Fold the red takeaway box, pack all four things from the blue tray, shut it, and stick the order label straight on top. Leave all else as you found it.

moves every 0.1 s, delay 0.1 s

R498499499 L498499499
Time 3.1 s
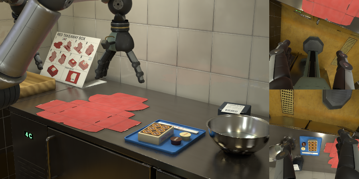C516 R489581575500600500410500543126t500425645i523574647m500574647r477574647e450509509 L391587646500600499590500456126t500576645i523426647m500426647r477426647e315510626

R498497499 L498498499
R499493500e501494502 L499493500e502495500
R499487500e501487502 L499487500e502488501
R498481499e502482502 L498482499e501482501
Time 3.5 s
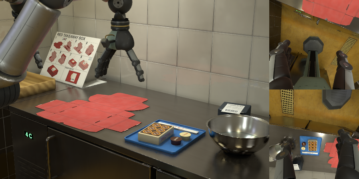C516 R489579576499600500410499543126t500425645i523574647m500574647r477574647e450508509 L391585646500600499590500456126t500576645i523426647m500426647r477426647e315509625

R498476499e500479502 L498478499e501480499
R498472500e497476504 L498472499e502477497
R498473499e498477504 L498473499e503478497
R499476499e500479503 L499477500e502479499
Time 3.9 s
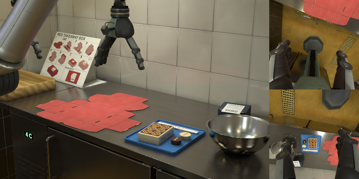C516 R488569575500600500410500543126t500425645i523574647m500574647r477574647e449499510 L391574645500600499590500456126t500576645i523426647m500426647r477426647e315500625

R499479500e501480502 L499480500e502480500
R499481500e502480502 L499480499e502481501
R498480499e501480501 L498480499e501481501
R498478499e501479502 L498479499e501480501
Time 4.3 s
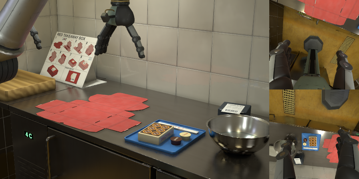C516 R489560576499600500410499543126t500425645i523574647m500574647r477574647e449490510 L391566645500600499590500456126t500576645i523426647m500426647r477426647e315490624

R497478499e501479502 L498479499e502480501
R498479499e501480502 L498479499e502480501
R499478500e500479502 L498478500e502480500
R499479500e501479502 L498479500e502480500
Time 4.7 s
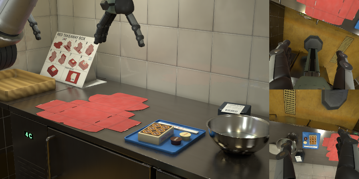C516 R489551575499600500410500543126t500425645i523574647m500574647r477574647e449481510 L391556645500600499590500456126t500576645i523426647m500426647r477426647e315481625

R498479499e501480502 L498479499e502480500
R498478499e501480502 L498479499e502480500
R498478499e501480502 L498479499e502480500
R498481499e502481501 L498481499e502481502
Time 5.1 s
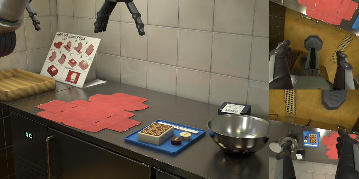C516 R489542575499600500410499543126t500425645i523574647m500574647r477574647e449472510 L391547646500600499590500456126t500576645i523426647m500426647r477426647e315472625

R498487499e504484500 L499487499e501484504
R498493500e504491501 L499494500e502491503
hold
hold
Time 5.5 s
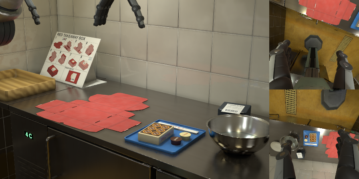C516 R488537575499600500410499543126t500425645i523574647m500574647r477574647e451465509 L391543646500600499590500456126t500576645i523426647m500426647r477426647e315465626

L498498499
hold
hold
R499498498
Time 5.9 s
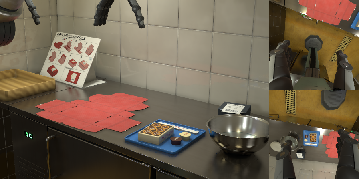C516 R488537576499600500410499543126t500425645i523574647m500574647r477574647e450465509 L391543645500600499590500456126t500576645i523426647m500426647r477426647e315465626

R500499497
R502501494501500500500
R505504490502501500500
R508506486503501500500
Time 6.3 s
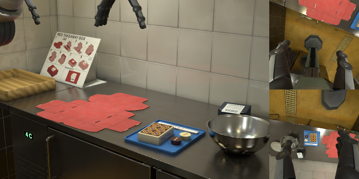C516 R490538574499600501410499544126t500425645i523574647m500574647r477574647e451466508 L391543646500600499590500456126t500576645i523426647m500426647r477426647e315465626

R509508483503501501500
R510512481503501501500
R510516480503501501500
R510520479504500502500 L498499500
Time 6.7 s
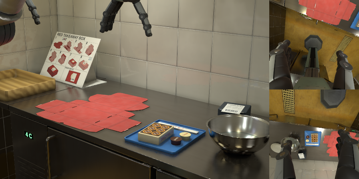C516 R495543567498600506411496545126t500425645i523574647m500574647r477574647e454471500 L391543645500600499590500456126t500576645i523426647m500426647r477426647e315465626

R510524479504500502500
R508529481504499502500
R505534483505498503500e515533478
R502538488505496504500e517538479
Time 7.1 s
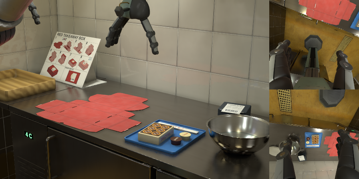C516 R499555558494599512411489544126t500425645i523574647m500574647r477574647e458481489 L391543645500600499590500456126t500576645i523426647m500426647r477426647e315465626

R498541494505495504500e518540483
R494545500505493503500e518542486
R489547507505491503500e519545491
R484546515505489503500e520546498
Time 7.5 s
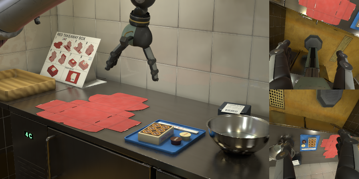C516 R498574557486597520408480534126t500425645i523574647m500574647r477574647e466498481 L391543645500600499590500456126t500576645i523426647m500426647r477426647e315465626

R479545523506487503500e520547504
R476542529506486502500e520546510
R472538533505485501500e520544516
R469534537505484499500e519540522
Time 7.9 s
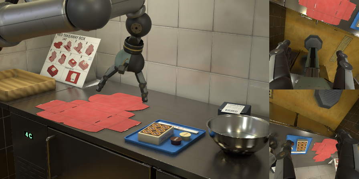C516 R489594568478594524404474513126t500425645i523574647m500574647r477574647e474518482 L391543646500600499590500456126t500576645i523426647m500426647r477426647e315465626

R466529540505484498500e517534528
R465522541505483497500
R463518541505482496500
R463514540504481494500e514518540 Le503501501
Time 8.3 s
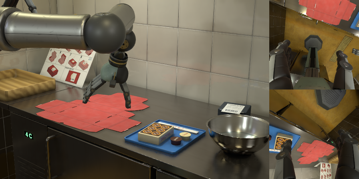C516 R474606586474593525404477487126t500425645i523574647m500574647r477574647e482533493 L391543646500600499590500456126t500576645i523426647m500426647r477426647e315465626

R463509540504480492500e512512544
R463505541505478490500e512504549
R466503536504480489500e508499546
R470500530504481489500e505496542
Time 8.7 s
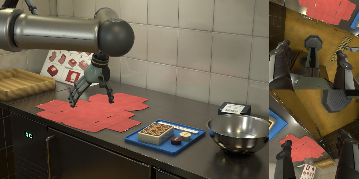C516 R459610603478595523410490457126t500425645i523574647m500574647r477574647e487539512 L391543646500600499590500456126t500576645i523426647m500426647r477426647e315465626

R473498525504482488500e503490539
R478496521504483487500e501487536
R481495519503484487500e499484536
R485495517503485487500e497482533
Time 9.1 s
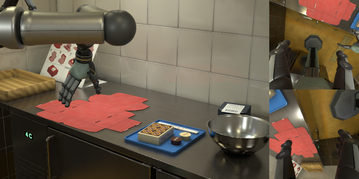C516 R449609614490596524425509434126t500425645i523574647m500574647r477574647e488535529 L391543645500600499590500456126t500576645i523426647m500426647r477426647e315465626

R488494514503487488500e495481529
R491494511502488488500e494481527
R494494509502489488500e494481523
R496493508502490489500e494482519
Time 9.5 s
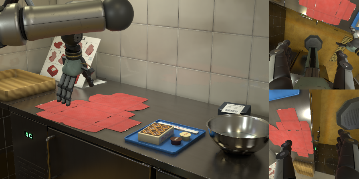C516 R445608620503596527442524422126t500425645i523574647m500574647r477574647e486527541 L391543646500600499590500456126t500576645i523426647m500426647r477426647e315465626

R497493506501492491500e494484516
R498494505501494492500e495487513
R499495504501495493500e496489510
R499496502500497495500e496491509
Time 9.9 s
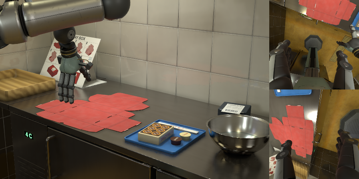C516 R445605623512595530455532417126t500425645i523574647m500574647r477574647e484520548 L391543646500600499590500456126t500576645i523426647m500426647r477426647e315465626

R499497501500498497500e497494506
hold
hold
hold
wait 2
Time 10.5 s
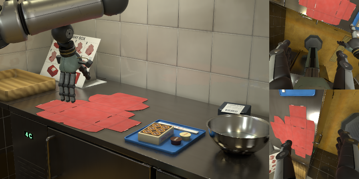C516 R445604623515594531459534415126t500425645i523574647m500574647r477574647e482517550 L391543645500600499590500456126t500576645i523426647m500426647r477426647e315465626

R498498499
R497498499
hold
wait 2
B502502497
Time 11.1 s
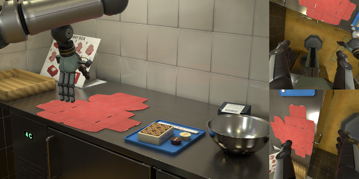C516 R444604623514594531459534415126t500425645i523574647m500574647r477574647e482517550 L391543646500600499590500456126t500576645i523426647m500426647r477426647e315465626

B511507487
B523514473
B534521460
B541526452
